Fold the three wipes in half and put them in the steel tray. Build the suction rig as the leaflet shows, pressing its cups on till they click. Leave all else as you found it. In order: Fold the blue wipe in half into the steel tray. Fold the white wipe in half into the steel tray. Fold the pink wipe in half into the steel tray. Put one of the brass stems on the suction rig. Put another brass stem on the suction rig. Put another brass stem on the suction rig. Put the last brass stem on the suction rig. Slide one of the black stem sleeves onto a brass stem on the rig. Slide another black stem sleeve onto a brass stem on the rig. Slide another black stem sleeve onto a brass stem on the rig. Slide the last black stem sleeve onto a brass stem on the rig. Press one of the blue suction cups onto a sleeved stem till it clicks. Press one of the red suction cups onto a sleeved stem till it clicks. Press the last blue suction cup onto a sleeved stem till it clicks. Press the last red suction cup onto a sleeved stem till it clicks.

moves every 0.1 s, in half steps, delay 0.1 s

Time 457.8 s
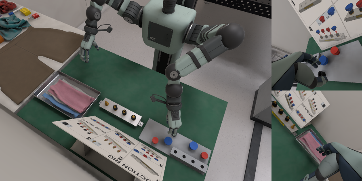C558 R438654404500600500450500414081t512489603i518588605m504590605r489590602e432600488 L538681315500600501485499599034t512484604i520438605m505437605r491466555e581593367

L533526483
L522530488
L514528493498500499500
L511520498
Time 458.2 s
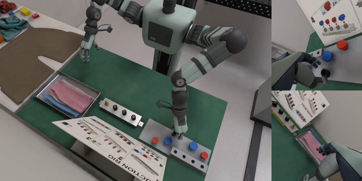C558 R439654404500600500450500414081t512489603i518588605m504590605r489590602e432600488 L545687311500600501482499598034t512484604i520438605m505437605r491466555e584596365

hold
hold
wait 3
L499498502
hold
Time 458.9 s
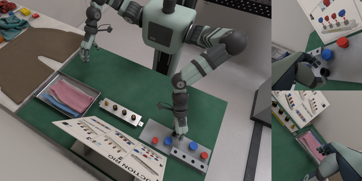C558 R439654404500600500450500414081t512489603i518588605m504590605r489590602e432600488 L545689311500600500482500598034t512484604i520438605m505437605r491466555e584597364

L499500502
hold
hold
L502498501
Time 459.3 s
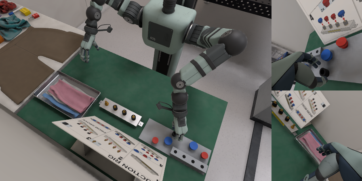C558 R439654404500600500450500414081t512489603i518588605m504590605r489590602e432600488 L545689311500600500482500598034t512484604i520438605m505437605r491466555e584597364

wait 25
L502502501t500499500i500501500
L504506501
L504512501t501494500i499503500m500502500r500500499
L504514501t500498500i500501500r500500501
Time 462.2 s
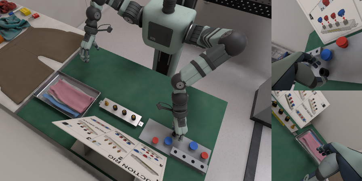C558 R439654404500600500450500414081t512489603i518588605m504590605r489590602e432600488 L545690311500600500482500598033t513483604i520438605m505437605r491466555e584598363

L502514501t500495500i500503500r501500500
L502512501t500502500i501500500r500500501
L502508501i500499500
L502504501i500499500
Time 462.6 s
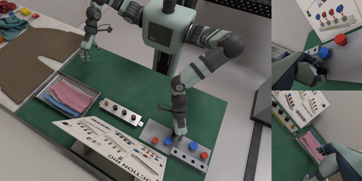C558 R439654404500600500450500414081t512489603i518588605m504590605r489590602e432600488 L545693311500600500482500598028t513480604i520440605m505439605r492466555e583599362

L502502501t500501500
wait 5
Lt500499500i500502500
Lt500496500i500505500m500504500
Li500505500m500507500
